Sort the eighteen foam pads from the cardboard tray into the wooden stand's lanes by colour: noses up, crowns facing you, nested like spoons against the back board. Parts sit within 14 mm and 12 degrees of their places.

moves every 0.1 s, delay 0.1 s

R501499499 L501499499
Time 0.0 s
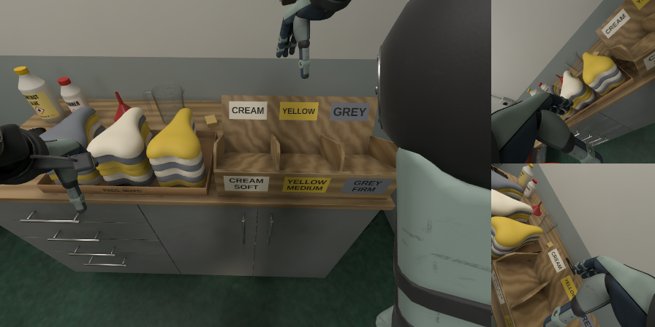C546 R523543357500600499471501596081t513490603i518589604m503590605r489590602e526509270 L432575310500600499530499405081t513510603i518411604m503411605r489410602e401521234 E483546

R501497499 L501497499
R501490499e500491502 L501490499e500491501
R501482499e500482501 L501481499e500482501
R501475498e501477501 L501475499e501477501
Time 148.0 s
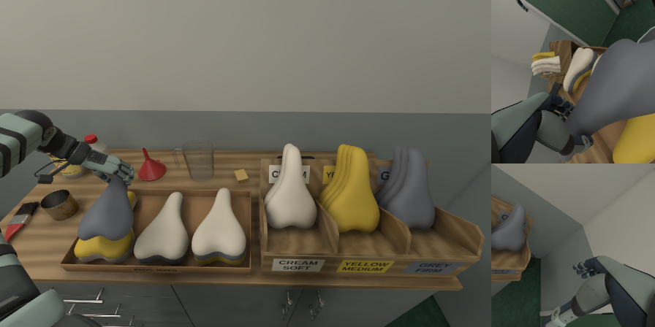C541 R633552279500600500574500567081t513490603i518589604m503590605r489590602e552507235 L408619367502597524400501502041t513488604i518434605m503435605r489437602e396555295 E523541

L542476496507500500500e489527495
L543477496507500500500e492526498
L547477495508500500500t501479496i499513498m500508499e496519500
L550477494508500499500e499510501
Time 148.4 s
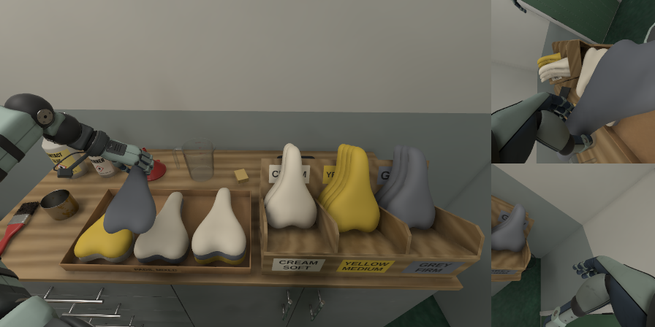C541 R633552280500600500574500568081t513490603i518589604m503590605r489590602e552507235 L429607366501593536400500502039t513487604i518435605m503436604r489438601e390566290 E523541

L551478494508500499500e502501503
L552479495507501499500e505495507
L552480495507501500500i500512498m501507499r501503500e508490510
L552481495507501500500
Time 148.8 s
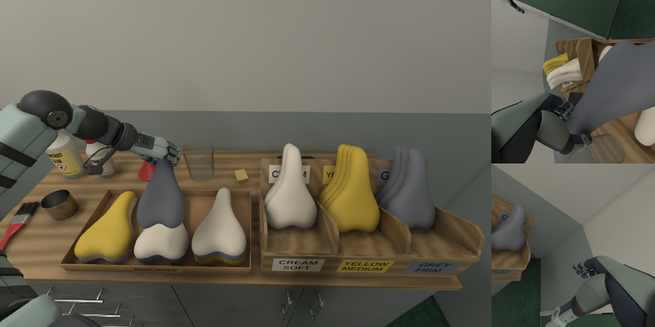C541 R633552280500600500574500567081t513490603i518589604m503590605r489590602e552507235 L451598365501589546400500503036t513486604i517436605m503438605r489439601e392565293 E523541

L552481496508500499500
L553482495507500499500
L553483494507501499500t500480495r500502500
L552483495507501499500
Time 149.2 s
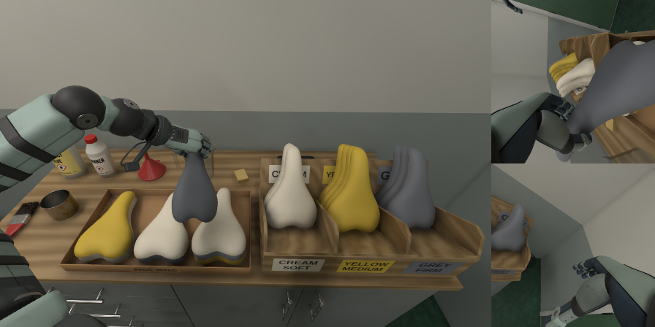C541 R633552280500600500574500567081t513490603i518589604m503590605r489590602e552507235 L473591364501583555400500503034t514485604i517437605m504439605r490440602e398555298 E523541

L552484495507500500500
L552484495507500500500t500482496r500503500
L553484495507501500500
L553484495507501499500
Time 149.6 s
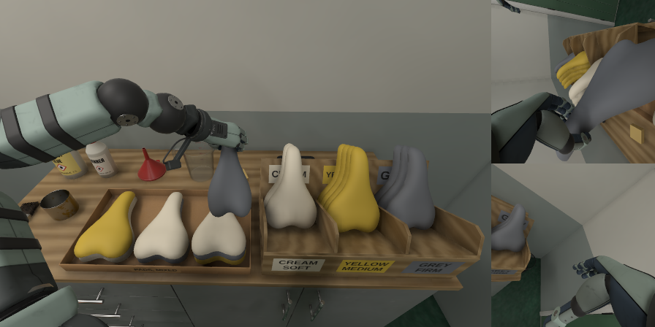C541 R633552280500600500574500567081t513490603i518589604m503590605r489590602e552507235 L492585363501578562400499503033t513483604i517438605m504439605r490441602e407546303 E523541

L552485495507500499500m500506498r500504499
L552485495507500500500t500480495i500513497m500509498
L552485495507501500500
L552486495507501500500
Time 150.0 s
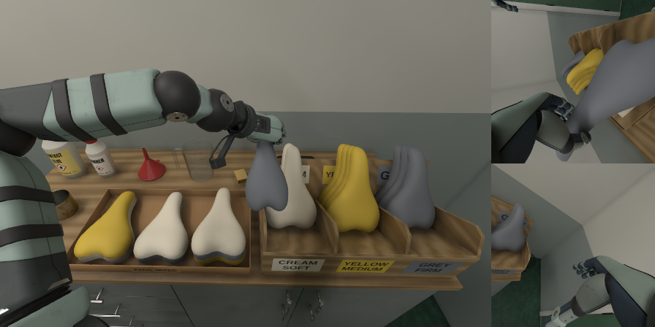C541 R633552280500600500574500567081t513490603i518589604m503590605r489590602e552507235 L517578362502571571400499503031t513483604i517439605m503441605r490442602e430532308 E523541

L552486495507500500500
L552487495507500499500e551490503
L552487496507500499500e550495501
L551487496507500500500
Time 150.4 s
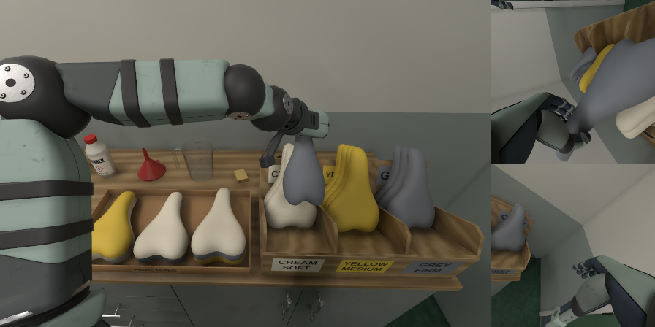C541 R633552279500600500574500567081t513490603i518589604m503590605r489590602e551507235 L537573361502564577400499503029t513483604i518440605m503442605r490443602e446528309 E523541

L551487496507500500500
L550487495507501500500
L547488495507501500500
L537491497506500499500
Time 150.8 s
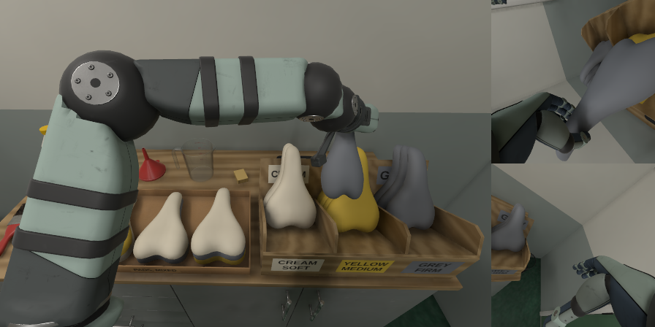C541 R633552279500600500574500567081t513490603i518589604m503590605r489590602e551507235 L559567360502556583400498503028t513482604i518441605m503442605r490443602e468526305 E523541

L525493498505500499500
L511496499
hold
hold
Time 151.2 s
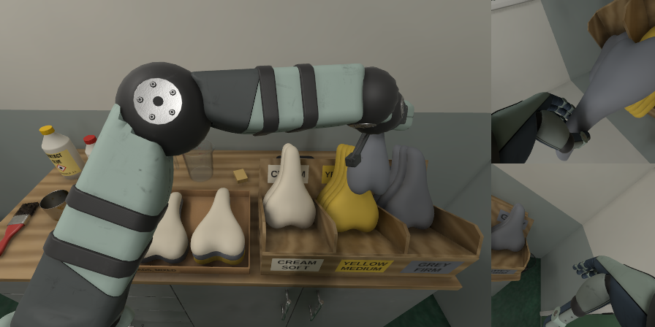C541 R633552279500600500574500567081t513490603i518589604m503590605r489590602e551507235 L571564360502550586400498504027t513481604i518441605m503442605r490443602e479527301 E523541

hold
hold
hold
L498499499
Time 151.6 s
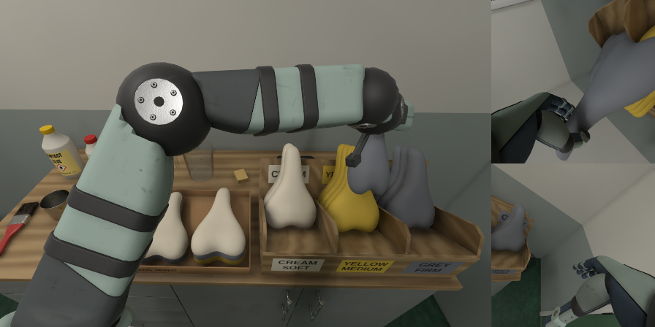C541 R633552279500600500574500567081t513490603i518589604m503590605r489590602e551507235 L572564360502550586400498504027t513481604i518441605m503443605r490443601e480527301 E523541

L497500500
hold
hold
L498499499
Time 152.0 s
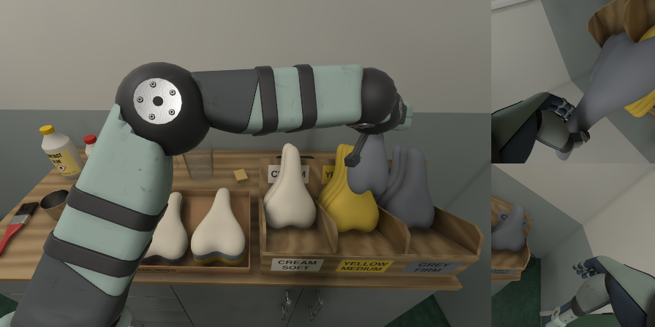C541 R633552279500600500574500567081t513490603i518589604m503590605r489590602e551507235 L571564360502550586400498504026t513480604i518441605m503443605r490444601e480527301 E523541

hold
B500498500
B501490500
B502478500
B503467500
